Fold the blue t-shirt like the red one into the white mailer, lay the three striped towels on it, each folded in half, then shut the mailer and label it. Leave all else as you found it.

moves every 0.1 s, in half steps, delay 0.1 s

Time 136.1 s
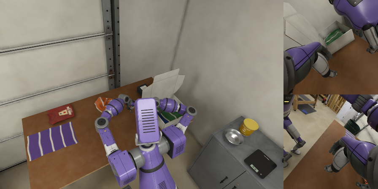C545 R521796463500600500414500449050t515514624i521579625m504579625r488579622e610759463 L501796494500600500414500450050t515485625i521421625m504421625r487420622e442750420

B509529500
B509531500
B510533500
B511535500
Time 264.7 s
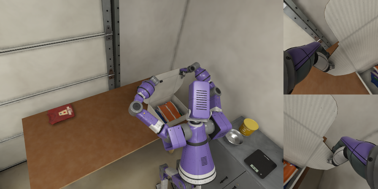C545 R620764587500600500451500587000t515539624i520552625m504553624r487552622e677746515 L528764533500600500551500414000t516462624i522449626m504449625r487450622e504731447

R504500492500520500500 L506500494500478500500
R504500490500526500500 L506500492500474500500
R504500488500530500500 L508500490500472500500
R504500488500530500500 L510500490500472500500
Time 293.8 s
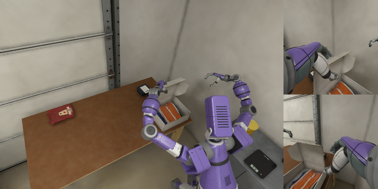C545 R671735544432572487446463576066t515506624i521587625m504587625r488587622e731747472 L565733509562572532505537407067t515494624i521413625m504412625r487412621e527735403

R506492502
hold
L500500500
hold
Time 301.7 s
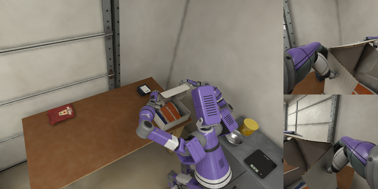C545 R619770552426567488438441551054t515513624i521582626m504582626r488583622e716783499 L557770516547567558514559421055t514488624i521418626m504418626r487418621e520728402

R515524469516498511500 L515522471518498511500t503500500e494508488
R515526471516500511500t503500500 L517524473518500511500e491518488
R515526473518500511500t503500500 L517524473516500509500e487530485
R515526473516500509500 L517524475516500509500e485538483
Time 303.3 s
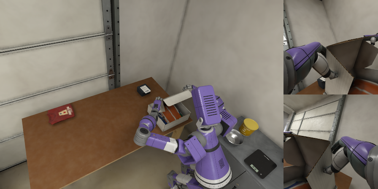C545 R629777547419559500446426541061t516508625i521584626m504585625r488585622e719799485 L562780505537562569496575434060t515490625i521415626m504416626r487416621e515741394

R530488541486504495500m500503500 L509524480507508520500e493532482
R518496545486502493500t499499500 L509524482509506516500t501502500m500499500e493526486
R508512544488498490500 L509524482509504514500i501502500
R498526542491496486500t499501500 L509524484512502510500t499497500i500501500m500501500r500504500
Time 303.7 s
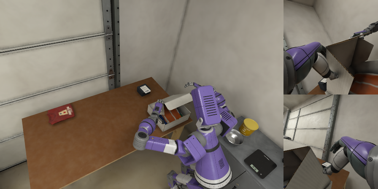C545 R633777556422562495443433548066t516506625i521587626m504587625r488588622e720792490 L564784501532562571483578439064t516493625i521413626m504415625r487415621e514746391

R492538542491494484500i500499500m500499500r500499500 L509526484512500508500t499490500i500504500m500503500
R488538540491494484500t500505500 L509526486512500506500t500483499i500508500m500505499
R488540540491494484500t500502500m500498500 L509526486510500506500t500484498i500510500m500505499
R488540540493494484500t500504500i500499500r500499500 L509524486512500508500t500507500i500502500m500497500r500496500
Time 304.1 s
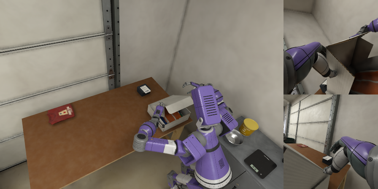C545 R632785564430570486434444549062t515509625i521586626m504586625r488587622e714788498 L566789498529558576479581446048t515481624i521415626m504420625r487419621e513750390

R488540540493494484500t500506500i500496500m500498500 L509522486512500508500t500513500e498526494
R484542537493494486500t500504500i500497500 L506524488512502506500t501516500e498530494
R481544533493494486500t500498500i500501500m500501500r500501500 L506522490510502506500t500507499e500532496
R477546529493494484500t500494500i500503500m500502500 L506522490510500506500t501500500e500526498
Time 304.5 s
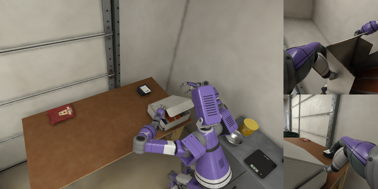C545 R629794571439576479426454548057t515513625i521584626m504585626r488587622e703787506 L567794496526553581474584453065t515494624i520414626m504415625r487415621e513756389

R477542527493496486500t500495500i500502500m500501500r500500499 L506522490510500506500t500497500e500518502
R477544527493496486500t500495500i500503500m500502500r500502500 L504522492510500504500i501502499
R475544527493494486500m500503500r500502500 L504520492510500504500
R475544529493494486500t500497500i500503500r500503500 L504522492508500506500
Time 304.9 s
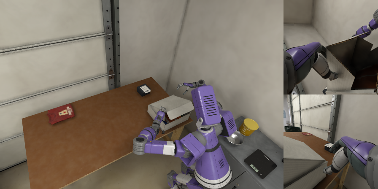C545 R625804576448580471420465548066t515506625i521588626m504587625r488588622e691785512 L568798494524548584471586459062t515492624i521414625m504415625r487415621e513760390

R475544527493496486500t500498500i500502500 L506522492508500506500
R481536523494496488500t500498500m500501500 L504518492508500504500i501503500e502522498
R485524515498496490500 L502512494506500502500i501503501
R492512508 L502506496
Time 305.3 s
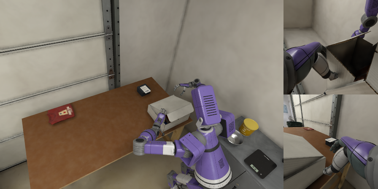C545 R620811581456583466415473546070t515504625i521589626m504589625r488590622e677778517 L568801493522544587468587463062t515491624i522414625m504415625r487415621e514764390

R498506502500500498500 Li500503501
L502500500500502502500
hold
hold
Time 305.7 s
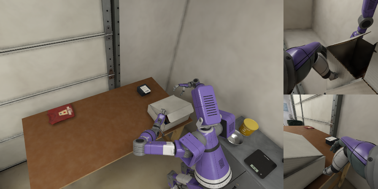C545 R620812581456583466415474546070t515504625i521589626m504589625r488590622e676778517 L569801493522544587467587464061t515491624i521415626m504415625r487415621e514764390

hold
hold
R502498500
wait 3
R500490494500496494500t500501500m500499500r500499500
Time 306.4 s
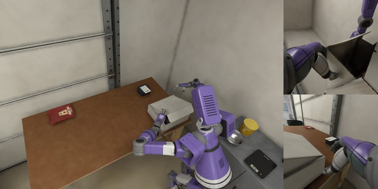C545 R620812581456583466415474546070t515504625i521589626m504589625r488590622e676778517 L569801493522544587467587464061t515491624i521416626m504415625r487415621e514764390

R500478488502492488500t500508500i500497500m500497500r500497500
R501462482505488482500t500503500
R499454476507486480500t500510500i500495500m500497500r500496500 Li500501499
R497454468509484478500t500500499i500499500r500498500
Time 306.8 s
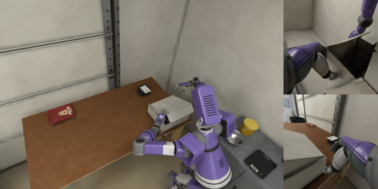C545 R621806578466588466410481540063t515509625i521587626m504587625r488587622e678776517 L569801493522544587467587464061t515491624i521416626m504415625r487415621e514764390

R493462464507484476500t500503500i500499500r500497500
R488472457505484478500t500511499i500493499m500494499 Li500501500
R480480453505484478500t500501500i500496500m500496500r500497500
R478488447507484480500t500505500i500498500m500498500
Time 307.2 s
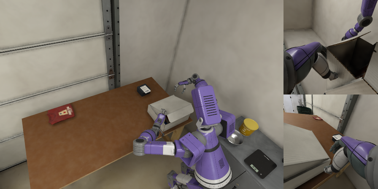C545 R620799570485593468404494529051t515516624i521582625m504583625r488584622e681774517 L569802493522544587467587464061t515491624i521415625m504415625r487415621e514764390

R478488447507484480500t500496500i501500500m500499500r500497500e510492500
R478492447505486480500i500499500e506492500
R476494449505486480500t500499500i500497500m500497500r500498500 Li500501501
R474504451505486482500t500503500i500499500m500499500r500497500
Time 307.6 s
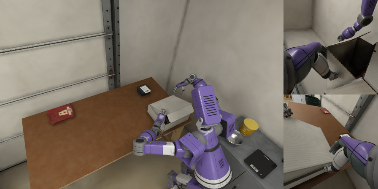C545 R616798559502596472402508519052t515514624i521581625m504581625r488581622e682773518 L569801493522544587467587464061t515491624i521415625m504415625r487415621e514764390

R472512453505486482500t500511499i500495500m500498500r500495500
R474522457505488484500t500503500i500496500m500496500
R476526461505490486500t500509499i500493500
R485526471502494492500t500497501i500499500m500499500
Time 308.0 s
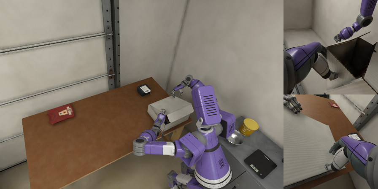C545 R611801550517596476402519510041t515521624i521576625m504578625r488577622e679775518 L569801493522544587467587464061t515491624i521415626m504415625r487415621e514764390

R495522482500496496500m500499500 L500498500
R500514492 L498488498
Rt500496500 L496472494i500500499
L496452492i500499499
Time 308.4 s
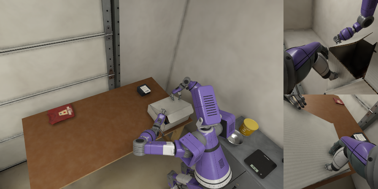C545 R609804547520595477403522508042t515519625i521575625m504576625r488576622e679776517 L568800492522544587467587464061t515491624i521416626m504415625r487415621e514763388

L498438488t500501500i500498500m500499500r500499500
Ri500502500 L502434488
L508432488r500498500e501470476
L518438493m500499500
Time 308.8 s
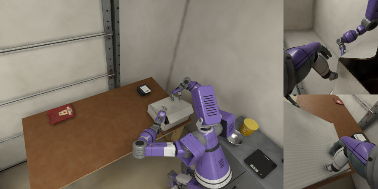C545 R610804547520595477403522508043t515517624i521575625m504576625r488576622e679776517 L568787490522545587467587464063t515492624i521414626m504414625r487414621e513757382

L528444495
Ri501502500 L542460502
L554472508
Ri501502501 L564486513
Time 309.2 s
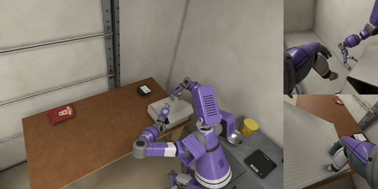C545 R610804547520595477403522508043t515517624i521575625m504576625r488576622e679776517 L575777490522545587467587464063t515492624i521414626m504414625r487413621e513753385

R500502500 L566494513e503484570
Ri500502501 L566502511e509488578
L568510509
Ri500503500 L568516507
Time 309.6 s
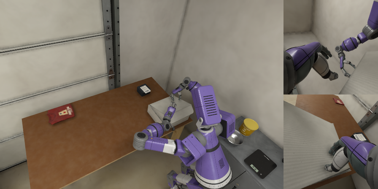C545 R610804547520595477403522508043t515517624i521575626m504576625r488576622e679777517 L589776492522544587467587464063t515492624i521414626m504414625r487413621e515752400

L568516505
L566520505500498498500
L566524503500496498500
Ri500499500 L566528503498494496500
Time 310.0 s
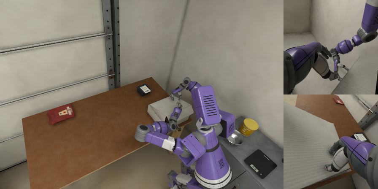C545 R610804547520595477403522508045t515517624i521578626m504576625r488576622e679777517 L603780493522544587468588463063t515492624i521414626m504414625r487413621e520756417

Ri500498500 L560528500496494496500
L550524500496496496500
L536518499498496498500
L520510499
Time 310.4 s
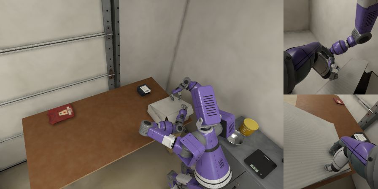C545 R610804547520595477403522508044t515517624i521576626m504576625r488576622e679777517 L614786493520546587472587460063t515492624i521414626m504414625r487413621e527764429

hold
hold
hold
R500502498504500504500 L500514500500502500500e504502500
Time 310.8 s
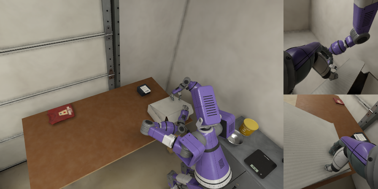C545 R610804547520595477403522508044t515517624i521576626m504576625r488576622e679777517 L616786493519546587473587460063t515492624i521414626m504414625r487413621e528765430

R502502498508500506500 L500528500
L498530504500500498500
L496522508498498496500
R500504500 L494516512498496496500
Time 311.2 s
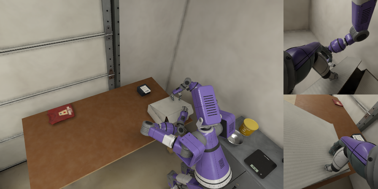C545 R610805547517597481402519508043t515517624i521576626m504576625r488576622e682777517 L616792494520546587474588460063t515492624i521414626m504414625r487413621e528768430

L494516512496494496500t500501500
R500504498502500500500 L494516512496494496500
L492516512496494496500
L491516514
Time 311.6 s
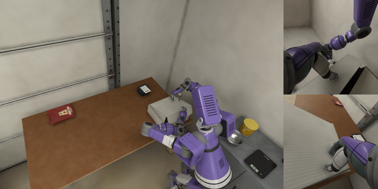C545 R610805546517597482402519509044t515517624i521576626m504576625r488576622e682777516 L614795496518547586478587456063t516492624i521414626m504414625r487413621e529771430

R502502500500500502500 L491516514498494496500t499501501
R502504500 L491514516498494496500
R500504500502500500500 L491512516498494496500t498502500
R500502498502500500500 L489510516498494496500
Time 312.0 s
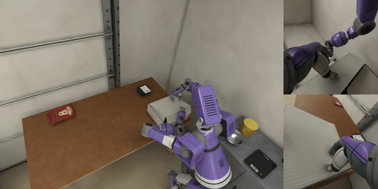C545 R610806546517597482402518509044t515517624i521576626m504576625r488576622e683778516 L612798499516548586482587454065t516494625i521414626m504414625r487413621e530773430

R500502498 L489510514498494496500
L491510514498496498500t497499500
R500504500502500500500 L494508512498496498500
L494506510t498498500
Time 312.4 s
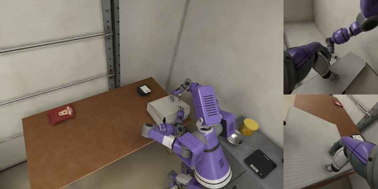C545 R610806546516597483402518509044t515517624i521576626m504576625r488576622e683778516 L611800501514550586486587452066t515495625i521414626m504414625r487413621e530775430

L496504508500498498500t498497500
R502502500
Ri500499499
Lt498496500
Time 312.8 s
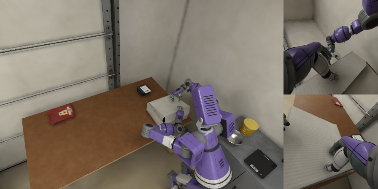C545 R610806546516597483402518509044t515517624i521576625m504576625r488576622e684778516 L610800502514550586487587452066t515494625i521414626m504414625r487413621e530775430

R500502500500500500500
hold
Lt499496500
Ri499500501
R496498504504496502500 L498502504496496496500
R490494510508492504500i499501501 L494504506490488492500e508506508
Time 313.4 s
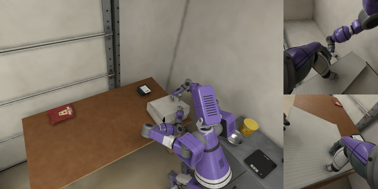C545 R610806546516598484402517508043t515517624i521575625m504576625r488576622e684778516 L610800502513551585489586451063t515492625i521414626m504414625r487413621e530775431

R481492519514488509500i500501500 L494504506489482488500t499498499
R473488527518482511500 L494504504487480485500
R469492531520480511500i501500500 L494502504487480485500t499501500
R467500531518482511500 L492502506489482486500t499502500
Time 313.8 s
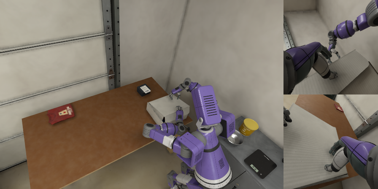C545 R605804552510599497401510499044t515517624i521576625m504576625r488576622e680778517 L608801503507557582504582442060t515489624i521414626m504414625r487413621e533778433

R465506535518484511500 L492504506489482486500t498503500
R465506535518484511500 L492502506487480485500t498503500e517510515
R467508535518484509500 L494502504487480485500
R467508535518482509500 L494502504487482485500t499502500e518524507
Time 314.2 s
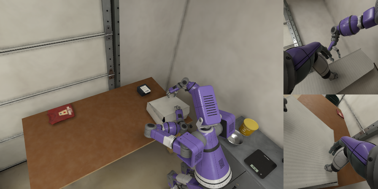C545 R597805559503600510401504488044t515517624i521576626m504576625r488576622e674778517 L607801504503564577521575437063t514492624i521414626m504414625r487413621e536781435

R465510535518482511500 L494504504487482487500e518540499
R465508535518484511500 L492504504489482488500e522548495
R467508535518484511500 L494502502492486490500e518536495
R469512533520484511500
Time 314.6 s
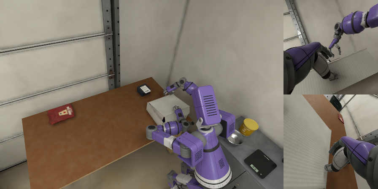C545 R590807567494598521403499476044t515517624i521576626m504576625r488576622e667778517 L605802504501570571535566434065t514494624i521414626m504414625r487413621e540789434

R473520533520482511500 L500500502
R477528533522480511500 Lt500500501
R483532531520482511500 L500500502500500500500t500499501
R487538525516484511500
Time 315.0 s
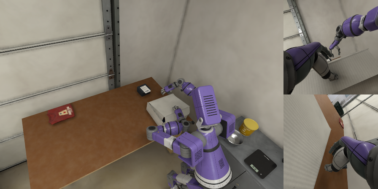C545 R584812574483593533407496463044t515517624i521576626m504576625r488576622e662779517 L605802504501571571536566434066t514495625i521414626m504414625r487413621e540790434

R491544516510490506500 Lt500498500
R496546508506496502500
R500538498 Lt501497500
R504526490
